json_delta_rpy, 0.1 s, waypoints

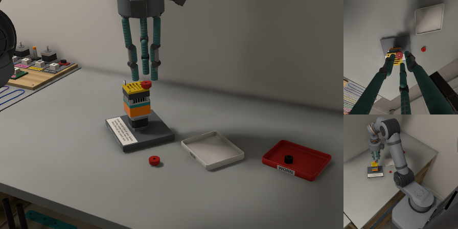R 579 -90 167, 0 0 -100, -5 -100 0, 34. Base. Camera -217 -584 535, 78 42 -46, 46 -89 -3

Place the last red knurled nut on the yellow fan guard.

{"arm": {"position": {"x": -9.2, "y": -8.1, "z": 7.2}, "rotation": {"roll": 0.1, "pitch": 0.1, "yaw": 9.3}}, "base": {"forward": 0.0, "left": -0.3, "turn_left": 0.0}}
